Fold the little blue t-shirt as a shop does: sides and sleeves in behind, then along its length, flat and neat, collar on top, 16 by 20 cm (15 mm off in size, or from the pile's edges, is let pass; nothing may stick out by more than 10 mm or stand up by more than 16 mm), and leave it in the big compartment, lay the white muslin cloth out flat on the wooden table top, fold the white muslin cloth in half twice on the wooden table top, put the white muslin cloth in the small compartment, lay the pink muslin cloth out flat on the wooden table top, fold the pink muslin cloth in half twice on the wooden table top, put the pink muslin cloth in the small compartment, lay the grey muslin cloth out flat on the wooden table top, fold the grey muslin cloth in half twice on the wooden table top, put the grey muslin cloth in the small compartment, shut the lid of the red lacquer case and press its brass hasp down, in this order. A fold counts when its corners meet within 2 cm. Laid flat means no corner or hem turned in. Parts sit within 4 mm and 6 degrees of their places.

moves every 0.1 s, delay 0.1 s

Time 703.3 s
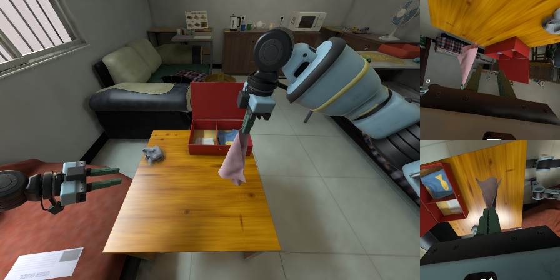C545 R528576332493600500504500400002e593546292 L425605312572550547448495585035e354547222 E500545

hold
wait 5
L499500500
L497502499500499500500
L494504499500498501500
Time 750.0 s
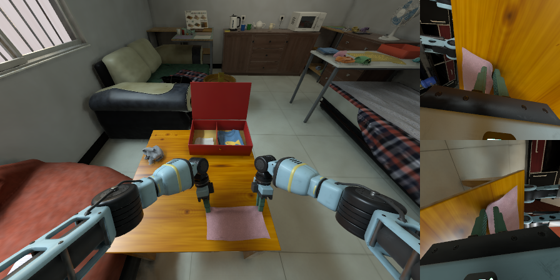C545 R557673306497583444500444417016e592590277 L498672306521581446500556583016e444593282 E500545

hold
R500496503 L499496503
R500491507 L498491506
R500485510501500500500e503490506 L497486509501500500500
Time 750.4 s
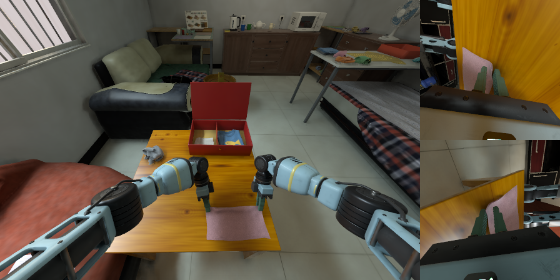C545 R557671307496583444500444417016e592590278 L497670308521581446500556583016e443592282 E500545

R502481509503500500511e510487504 L494482511502500500500
R505478507508500500500 L491480510507500500500
R507476504512500500513 L490478508511500499500e460490506
R509478502514500500500 L487479506512500500500
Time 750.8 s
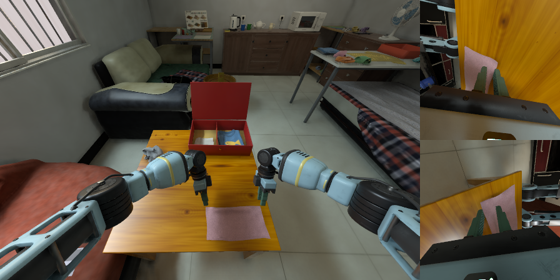C545 R559662311497589454500454411038e601583277 L494661312521586454500547588016e432589285 E500545

R510481501514500500505 L485481504513500500504
R509489500513500500500 L484484502512500500500
R507496499511500500503 L483486500511500500505
R506500497509500500500 L482487498511500500500
